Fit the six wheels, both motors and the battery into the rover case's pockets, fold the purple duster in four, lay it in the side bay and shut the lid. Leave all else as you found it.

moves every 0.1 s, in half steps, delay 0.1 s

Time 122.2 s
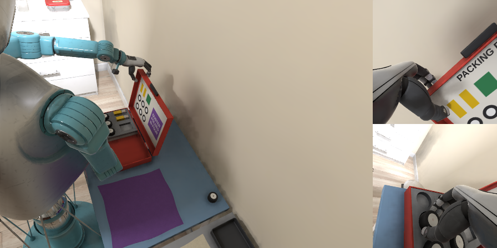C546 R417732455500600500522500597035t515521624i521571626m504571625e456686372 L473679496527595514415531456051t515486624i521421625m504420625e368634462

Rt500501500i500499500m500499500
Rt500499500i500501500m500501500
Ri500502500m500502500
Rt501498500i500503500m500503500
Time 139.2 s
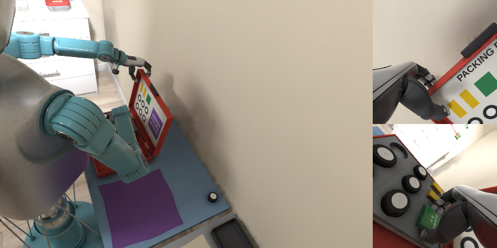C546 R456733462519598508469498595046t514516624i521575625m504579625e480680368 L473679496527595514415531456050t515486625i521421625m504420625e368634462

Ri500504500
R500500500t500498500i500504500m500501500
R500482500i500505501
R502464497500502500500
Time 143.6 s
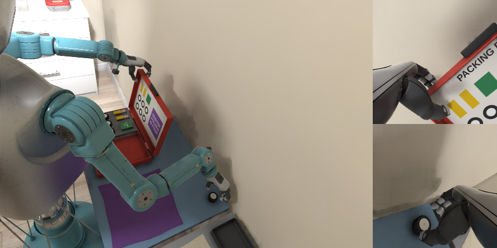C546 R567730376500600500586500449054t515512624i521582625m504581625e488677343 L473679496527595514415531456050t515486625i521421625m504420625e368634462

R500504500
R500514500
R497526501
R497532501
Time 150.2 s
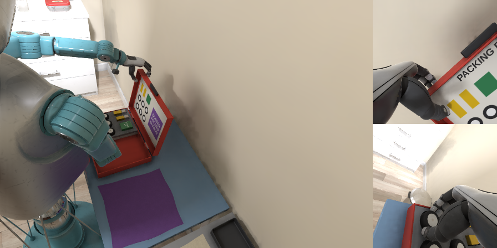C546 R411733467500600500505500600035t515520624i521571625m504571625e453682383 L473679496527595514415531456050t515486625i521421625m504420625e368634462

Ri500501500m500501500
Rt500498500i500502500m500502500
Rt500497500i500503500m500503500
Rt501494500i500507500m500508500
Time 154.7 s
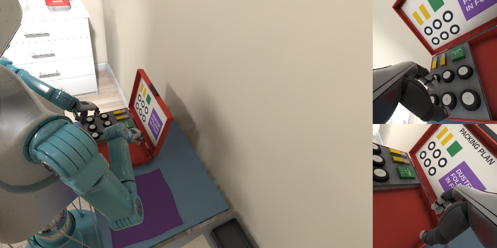C546 R474720416500600500554500584052t515513624i521580625m505581625e480682325 L421719449500600500446500416052t515487624i521420625m504420625e340656453

B470474426
B470474427
B472475430
B474477434
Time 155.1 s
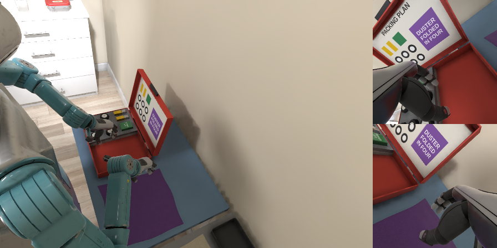C546 R488719379500600500572500570052t515513624i521580625m505581625e474682288 L445719423500600500428500430052t515487624i521420625m504420625e366656445

B477480441
B481483450
B485486461
B489490472
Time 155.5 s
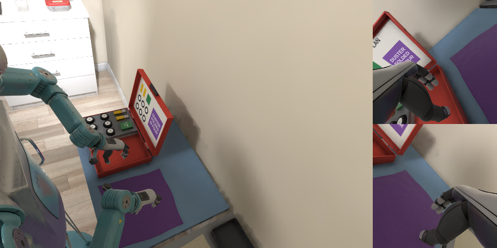C546 R493719347500600501583500555052t515513624i521580625m505581625e462682261 L459719399500600500417500445052t515487624i521420625m504420625e386656435

B494494484
hold
hold
R512530503500508500500 L519518496500504500500 B500500500
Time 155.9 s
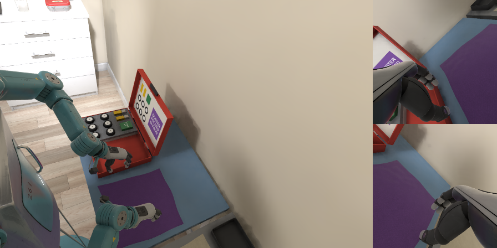C546 R494719337500600500586500550052t515513624i521580625m505581625e458682253 L462719391500600500414500450052t515487624i521420625m504420625e391656431

R523558501500514500500 L538538490500508500500
R527574499500516500500 L553550485500512500500
R523578501500514500500 L558556486500514500500
R513568502 L547556488498512499500
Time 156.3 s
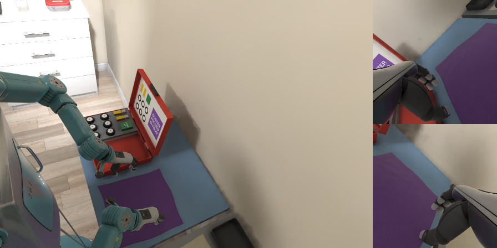C546 R498730337500600500590500543052t515513624i521580625m505581625e456683256 L469726389499600500411500454052t515487624i521420625m504420625e396659428

R504550501500504500500 L532554492498508499500e522514474
R500528500 L518548495e514514478
L508540498501502498500e507514483
L501526498e499510490
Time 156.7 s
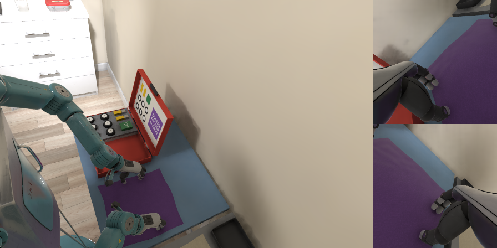C546 R499741338500600500592500539052t515513624i521580625m505581625e454684258 L477738388499600500408499460052t515487624i521420625m504420625e402662421

hold
hold
hold
hold
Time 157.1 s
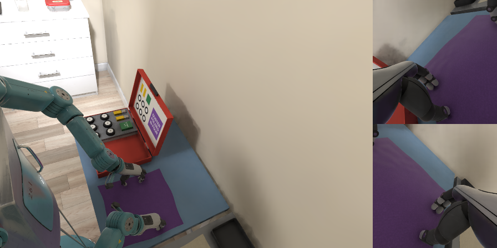C546 R499741338500600500592500539052t515513624i521580625m505581625e454684258 L477741387500600500408500461052t515487624i521420625m504420625e402663420

R500502500 L499502502
R500504500 L500504500
R500504500 L500506500
R500506500 L500506500
hold
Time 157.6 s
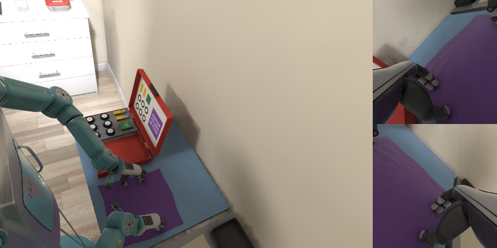C546 R499741338500600500592500539052t515513624i521580625m505581625e454684258 L477741387500600500408500461052t515487624i521420625m504420625e402663420

R500508500 Li500499500
Rm499499500 L500508500
R498506499i500499500 Lt500499501i500501500m500500501
Rt500505500i500495500m500495500 Lt500495500i500505500m500504500
hold
Ri500495500 L497506501t500495500i500505500m500505500
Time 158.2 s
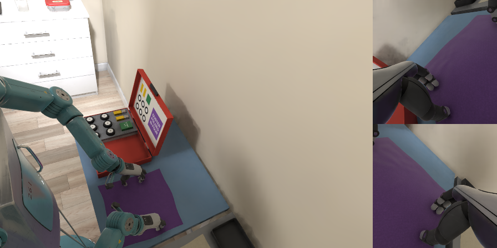C546 R499741338500600500592500539049t515514624i521578625m504578625e454684259 L477741387500600500408500461049t515486624i521423625m504422625e402664420

R501508498t500504500i500495500m500496500 Lt500495500i500505500m500504500
Rt500504500i500495500m500496500 Li500505500m500504500
Rt500505500i500495500m500496500 L497508501t500496500i500505500m500504500
Ri500495500m500496501 Lt500496500i500505500m500504500
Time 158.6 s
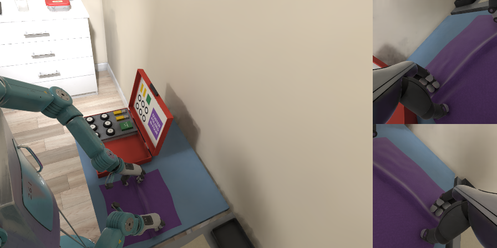C546 R499741338500600500592500539041t515516624i521572625m504573625e454684259 L477741387500600500408500461039t515481624i521428625m504427625e402664420

Rt500505500i500495500m500496501 Lt500496500i500505500m500504500
R499506497t500505500i500495500m500496500 Lt500496500i500505500m500504500
Rt500505500i500495500m500495500 L499508502t500495500i500505500m500504500
R499508497t500505500i500495500m500495500 Li500505500m500504500
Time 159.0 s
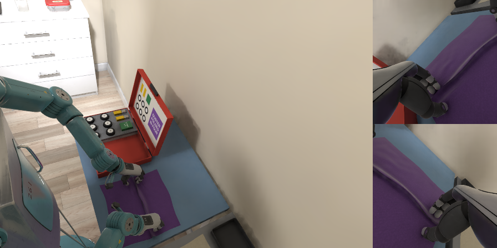C546 R499741338500600500592500539032t515520624i521566625m504568625e454684259 L477741387500600500408500461031t515478624i521433625m504432625e402664420

Rt500505500i500495500m500495500 Lt500495500i500505500m500504500
Rt500506500i500495500m500495500 Lt500495500i500505500m500504500
Rt500506500i500494500m500495500 Lt500495500i500505500m500504500
Rt500506500i500494500m500495500 Lt500495500i500505500m500504500
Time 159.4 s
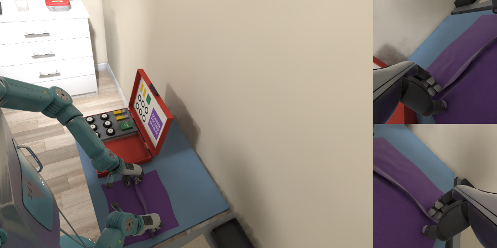C546 R499741338500600500592500539021t515525625i521561626m504562625e454684259 L477741387500600500408500461021t515474624i521439625m504437625e402664420

R501508498t500506500i500494500m500495500 Lt500495500i500505500m500504500
Rt500506500i500494500m500495500 L497506501t500494500i500505500m500504501
Rt500507499i500494499m500495500 L497508501t500494500i500506500m500504501
Rt500507499i500493499m500495500 Lt500494499i500507499m500505500
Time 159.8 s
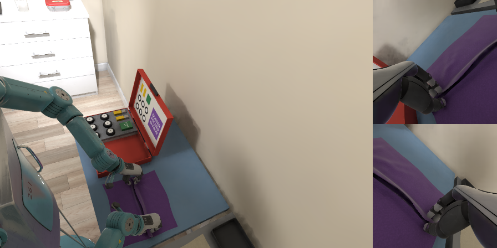C546 R499741338500600500592500539010t515530625i521554626m504555625e454684259 L477741387500600500408500461012t515469625i521443626m504442626e402664420

Rt500507500i500494499m500495500 Lt500494500i500508499m500506500
Rm500495500 Lt500495500i500506499m500505500
R498506499t500501500m500495500 Lt500495500i500506499m500505500
Rt501508498i499495498m500498499 Lt500498499m500506499
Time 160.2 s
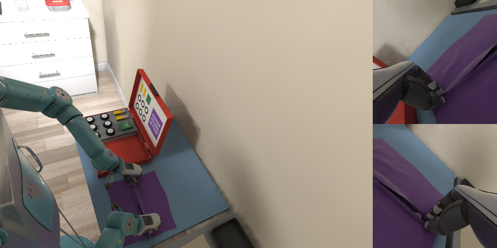C546 R499741338500600500592500539000t515534625i522549625m504550626e454684259 L477741387500600500408501461002t515465625i521448626m504448626e402664420

Rt502516495i498489496m500495497 Lt500494498m500502499
Rt503524491i497485493m500494496 Lt501485496i499509497m500503498
Rt503524491 Lt502477492i498514494m500505496
R501508498i497485493 Lt502475491i497517493m501507496
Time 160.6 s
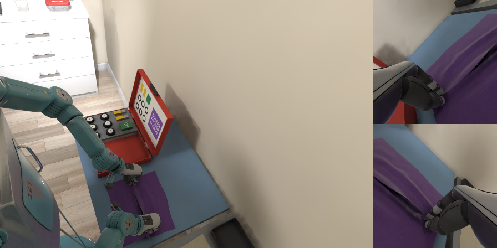C546 R499741338500600500592500539000t515535625i523548625m503549625e454684259 L477741387500600500408500461000t515464625i522449626m504450625e402664420

Rm501493496
Lt502477491
Rm502493497
R499500497 L497502501
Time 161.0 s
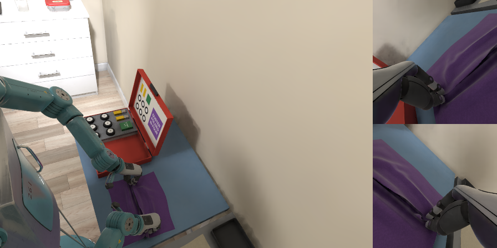C546 R499741338500600501592500539000t514536625i522548625m503548625e454684259 L477741387500600500408500461000t516463625i524451625m505451624e402664420

R499484497498498499500 L494486498500498500500
R498464499498496499500t503524491 L491464496500496500500
R496444499500494500500 L488444492500494500500t502477491
R494432498500494500500 L485434490
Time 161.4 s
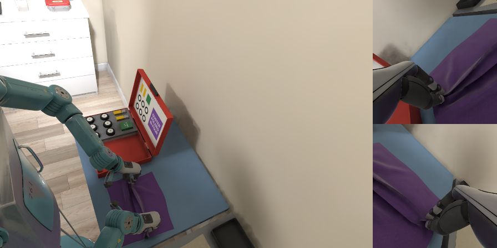C546 R499736338500600500591500541000t514536625i522548625m505548625e454684258 L476736387500600500409500459000t515462625i524452625m505451624e401663421

R488430497500496500500 L482430488500496500500e498478521
R481430492500496500500 L476432486500496500500e499478519
R471434485 L468434483
R463438483 L463436480501498503500
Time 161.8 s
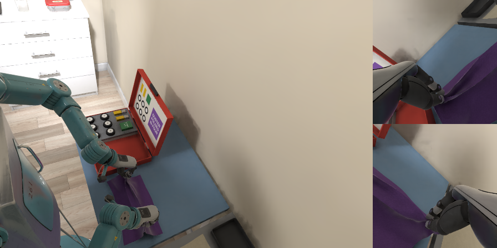C546 R496721336500600500590500544000t514536625i522548625m505548625e456683255 L471721384501600500410500456000t515462625i524452625m505451624e400659426

R459440482e498498489 L460440478
R460448480 L460448478
R466458482 L466458482500500500500
R475470488 L476472489
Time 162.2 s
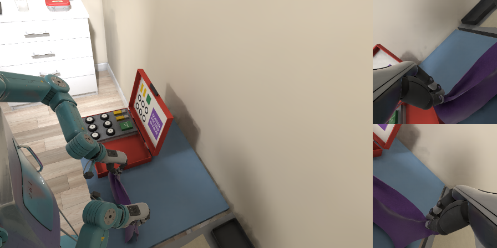C546 R487709332500600500590500544000t514536625i522548625m505548625e455683252 L463709379500600500411500455000t515462625i524452625m505451624e398657428

L489486495
hold
hold
R500500500
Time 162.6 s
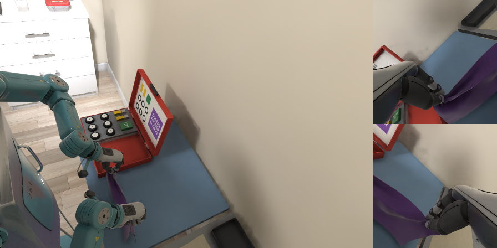C546 R485706331500600500590500544000t514536625i522548625m505548625e454683252 L461706378500600500411500455000t515462625i524452625m505451624e397656429

hold
hold
hold
hold
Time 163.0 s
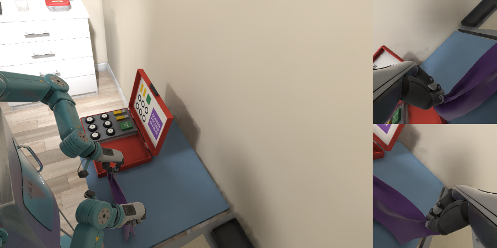C546 R485706331500600500590500544000t514536625i522548625m505548625e454683252 L461706378500600500411500455000t515462625i524452625m505451624e397656428

hold
hold
R509518504 L508520503
R518538509 L518540509e502504497
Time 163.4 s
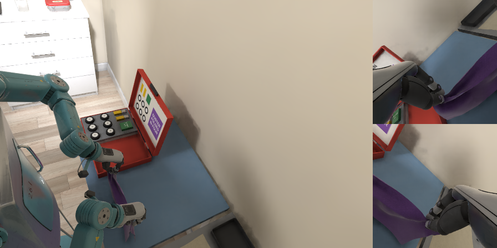C546 R485706331500600500590500544000t514536625i522548625m505548625e454683252 L461706378500600500411500455000t515462625i524452625m505451624e397656428

R529552515 L529552515
R538556518 L537554520
R543554522 L542554521
R547550524 L547550524
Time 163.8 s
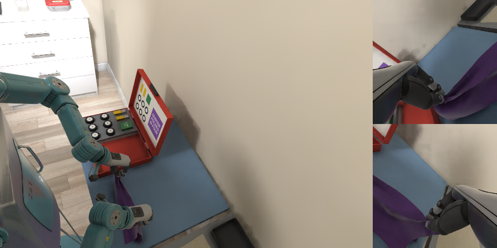C546 R492717335500600499590500544000t514536625i522548625m505548625e454683253 L467718382499600500411499455000t515462625i524452625m505451624e398658427

R549548523 L550548526
R551548525 L551546525e523502484
R551548525 L551546525e527502482
R550546526 L550546526
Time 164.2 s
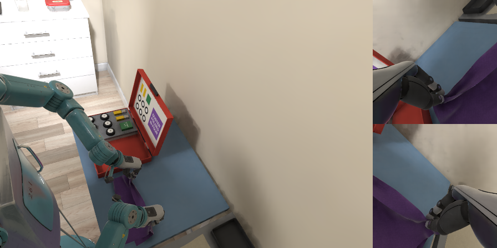C546 R502728340500600500590500544000t514536625i522548625m505548625e458683258 L478728387500600500411500455000t515462625i524452625m505451624e402660424

R547544524 L547544524
R543540522 L543540522
R537534517 L534536518
R527528513t503523491 L524528514i495514494
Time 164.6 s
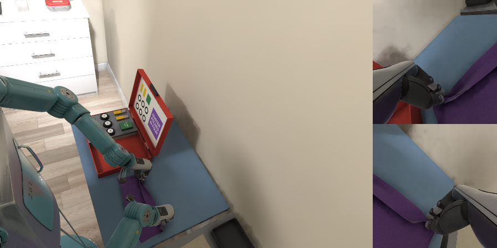C546 R512737345500600500590500544000t514536625i522548625m505548625e462682266 L488737392499600500411499455000t515462625i524452625m505451624e408661418

R514516507t503516494i498493496m499499498 L514514507t502486494i496508496m499500499
R503504502t501502498i499509501m499510500 L505504503t501500498i498494500m499490501
Rt501493500i500516501m499515500 Lt500510500i498485501m500487501
Rt501489500i500518501m500514500 Lt501513501i499482501m500484501
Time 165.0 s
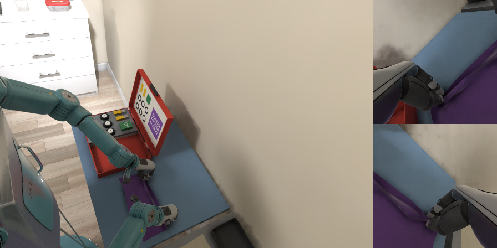C546 R515740347500600500590500544001t514538623i521553625m504554625e463682269 L490740394500600500411500455000t514461623i522448625m504446624e410662416

Ri500512500m500510500 Li499486500
Rt500495500i500504499 Lt500505500i500494499m500495500
Rt500499500 Lt500501500
hold
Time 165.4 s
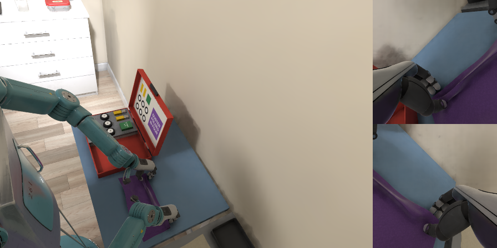C546 R515740347500600500590500544024t515527624i521566625m504566625e463682269 L490740394500600500411500455025t515473624i521433625m504433625e410662416

Le490514493
L501500498e478530483
Le473536475
Le473536472
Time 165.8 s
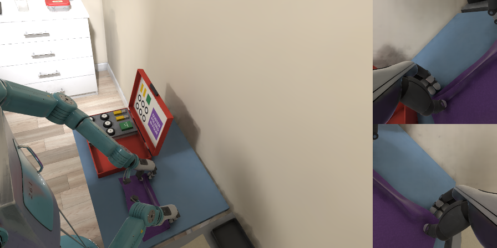C546 R515740347500600500590500544024t515527624i521566625m504567625e463682269 L491740393500600500411500455025t515473625i521433625m504433625e407665414

Le472536469
Le473536465
Le476532460
Rt500499500i500502500m500501500 Lt500501500e477530458
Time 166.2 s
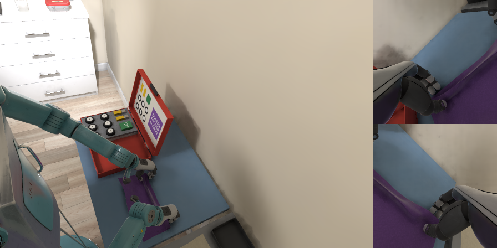C546 R515740347500600500590500544024t515527624i521566625m504567625e463682269 L491740393500600500411500455025t515473625i521433625m504433625e402673407

R513496506500498500500t500493500i500507500m500507500 L510496507t500506500i500494500m500494500e495518468
R530486516t500487500i500513500m500512500 L528488516t500512500i500488500m500488500
R534476518500494500500t500488500i500512500m500512500 L535478519500506500500t500512500i500488500m500488500
R523470513500484500500 L525472512500514500500m500492500
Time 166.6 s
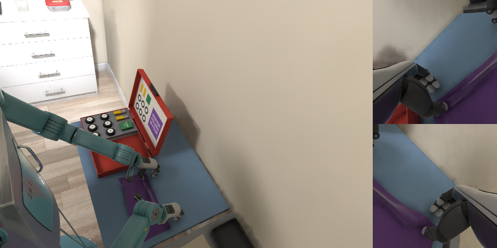C546 R519738349500600500589500546042t515519624i521576625m504575625e465681271 L494738396500600500410500456041t515481625i521425625m504425625e401676401

R513464506500474500500 L513464506501524498500
R505458503500468500500e539478474 L504456501500532500500
R497462505500464500500e538478472 L494462491500536500500
R488474507499462502500 L483474479500538500500
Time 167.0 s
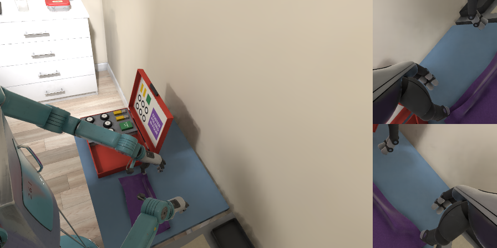C546 R521730350500600500578500562051t515514624i521580625m504581625e472677269 L497730397500600500403500474052t515486625i522420625m504420625e403672407

R480488508499460502500 L469488467500538500500
R476496508500460500500 L462494460497538501500
R474500507502462501500 L456500454497538501500
R473500508502462501500 L456500454500538500500
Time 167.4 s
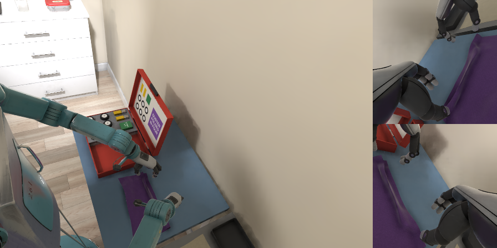C546 R517728352500600499557500582052t515514624i521580625m504581625e477674264 L490728389500600500400500502052t515486625i522420625m504420625e398670413

R473500511500462500500 L456500454499538502500
R473500511499462502500 L458500455499538502500
R474500509499462502500 L461500457499538502500
R475500512500462500500 L466502458500538500500
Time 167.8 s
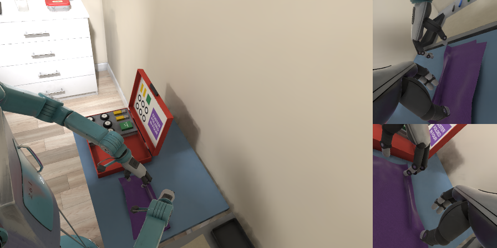C546 R511728354500600499531501595052t515514624i521580625m504581625e481671263 L481728379500600500405500530052t515486625i522420625m504420625e394669417

R477502516500462500500 L476504460500538500500
R478506519499462502500 L487504462499538502500
R482506524501460503500 L499506466499538502500
R484506528502460501500 L508508467499538502500
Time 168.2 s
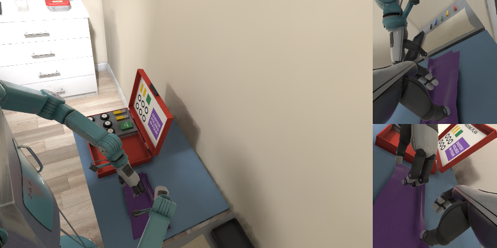C546 R506729357500600499503501600052t515514624i521580625m504581625e485668266 L476728370500600500417500556052t515486625i522420625m504420625e395667420

R484508530500462500500 L513508470497538501500
R484510530500462500500 L515506471498538499500
R485508529500462500500 L515506471500538500500
R487506527500464500500 L515506471500536500500
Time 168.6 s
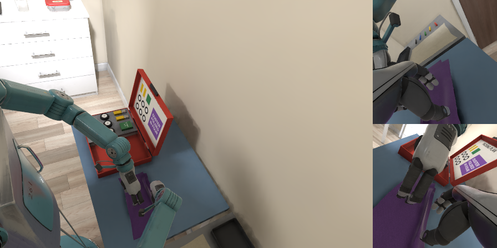C546 R502730364500600500474500597052t515514624i521580625m504581625e487666275 L479730364500600500436500577052t515486625i522420625m504420625e404664418

R487506523500470500500 L513506477500530500500
R491506518500478500500 L508506484500522500500e528492483
R495504511500486500500 L505504489500514500500e518492491
hold
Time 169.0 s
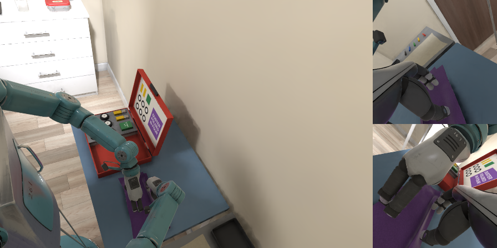C546 R500732368500600500455500589052t515514624i521580625m504581625e486664285 L481731360500600500453500588052t515486625i522420625m504420625e411663413

R500500500
hold
hold
R497512501 L502510504
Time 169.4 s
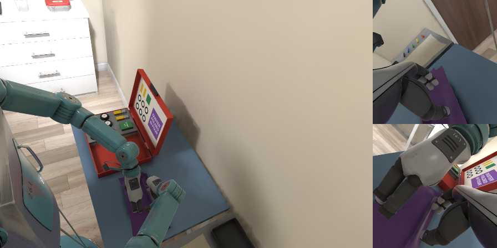C546 R500731368500600500454500589052t515514624i521580625m504581625e486663286 L481731359500600500454500589052t515486625i522420625m504420625e412662413

R496528502 L506528509500498500500
R495538504500498500500 L509540511
R495540504 L509540511
R496528502 L506528509501498498500
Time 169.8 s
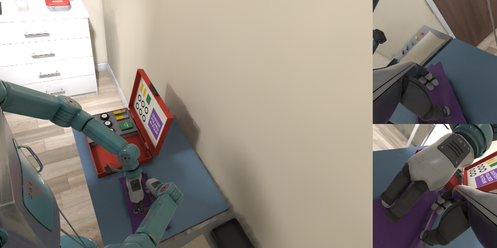C546 R499738369500600500453500588052t515514624i521580625m504581625e484664289 L483738361500600500454500589052t515486625i522420625m504420625e413664410

R497512501 L502512504
hold
hold
hold
hold
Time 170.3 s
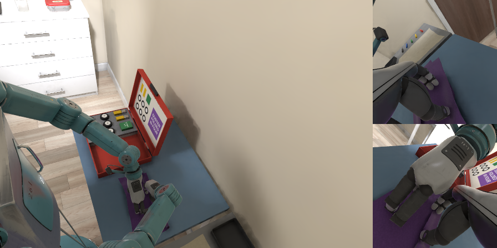C546 R498740369500600500453500588052t515514624i521580625m504581625e482665291 L483740362500600500453500588052t515486625i522420625m504420625e413665408

R500504500 L500502500
R500508500 L500504500
R500510500 L500506500
R500510500
R501512498 L500502500
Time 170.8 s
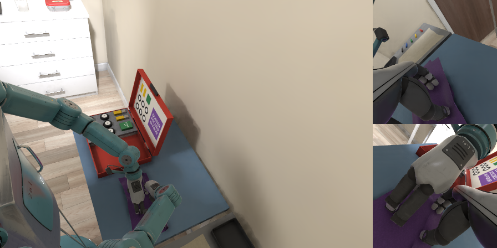C546 R498741369500600500453500588052t515513624i521580625m504580625e482665292 L483741362500600500453500588052t515486625i522420625m504420625e413665408

Ri500500501 L502504501
R499510497t500501501 L502506501
Rt500503501i500498501m500499501 Lt500497500i500502500m500502500
Rt500506500i500495500m500496501 Lt500494500i500505501m500505501
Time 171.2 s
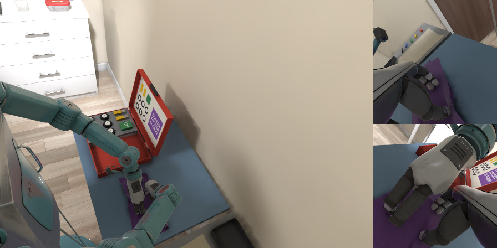C546 R498741369500600500453500588052t516512624i521580626m504580625e482665293 L483741362500600500453500588052t515487625i522420625m504420625e413665407

R499510497t500505500i500495500 L502506501
Ri500494500m500495500 Lt500495500i500505500m500505500
R501510496t500505500i500494500m500495500 Lt500495500i500506500m500506500
Ri500494500m500495500 Li500506500m500506500
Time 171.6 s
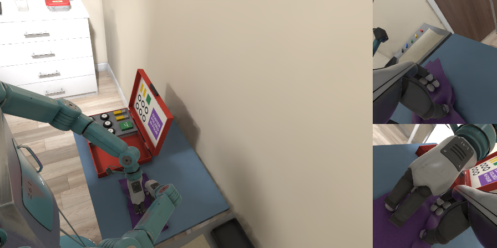C546 R498741370500600500453500588046t516515625i521575626m504576625e482665293 L484741361501600500453501588043t515482625i522425626m504425626e414665407

Ri500493500m500495500 L498506503t500495500i500505500m500505500
Rt500505500i500493500m500495500 Lt500495500i500506500m500506500
Rt500505500i500493500m500495500 Lt500495500i500506500m500506500
Rt499506500i500493499m500495500 Lt500495500i500506500m500506500
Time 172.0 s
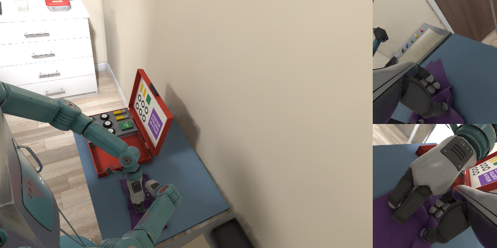C546 R499741370500600500453500588036t516517625i521568626m504570625e482665293 L484741361501600500453500588032t515478625i522431626m504431626e414665407

Rt499506500i500493499m500495500 Lt500494500i500506500m500506500
Rt499506500i500494500m500495500 Lt500494500i500506500m500506500
Rt500507500i500495500m500495500 L498508503t500494500i500506500m500506500
Rt500507500i500495500m500495500 Lt500494500i500506500m500506500
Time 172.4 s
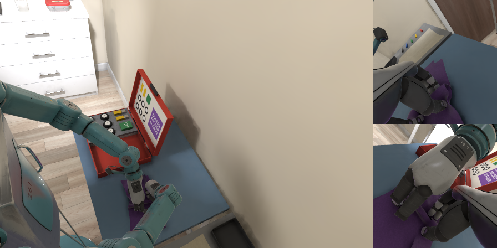C546 R499741369500600500453501588025t516521625i521560625m504563625e482665292 L484741361501600500453500588019t515472625i521438626m504438626e414665407

R499508497t499507499i500494499m500495500 Lt500494500i500506500m500506500
Rt499508499i500494500m500495500 Lt501494500i500506500m500506500
Rt499507500i500495500m500495500 Lt501493499i500506499m500506499
R498510499i500495500m500496500 L496506502t500493499i500506499m500506499
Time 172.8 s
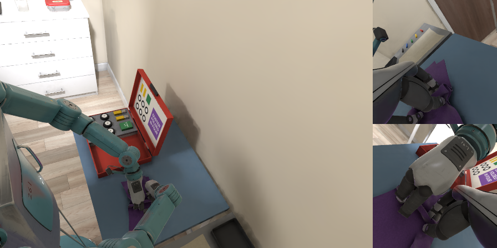C546 R499741369500600500453501588013t516527624i521554625m504557625e482665292 L484741361501600500453501588006t515466625i521446626m504445626e414665407

Rt500505500i500494499m500496500 Lt500493500i500506499m500506500
R499510497t500502500m500495501 Lt500498500m500506500
Rm500495500 L499508502t501492498m500503499
Rm500495500 Lt502482494i498510496m501507496
